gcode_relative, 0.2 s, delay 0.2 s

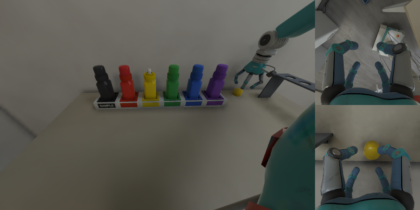R 264 -758 67, 7 -6 -100, 98 17 6, 58, tips 0 -36 123, 35 0 123, 0 35 123, -35 0 123. L 279 439 249, -3 0 -100, 86 -51 -2, 54, tips 0 34 123, 34 0 123, 0 -33 123, -34 0 123. Base. Head -38 38. Camera 144 -53 336, 62 -49 -62, -62 -79 0

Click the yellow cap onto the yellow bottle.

T1 G91 G1 X0.0 Y7.3 Z-8.5 A0.1 B-0.7 C0.0 S57.7
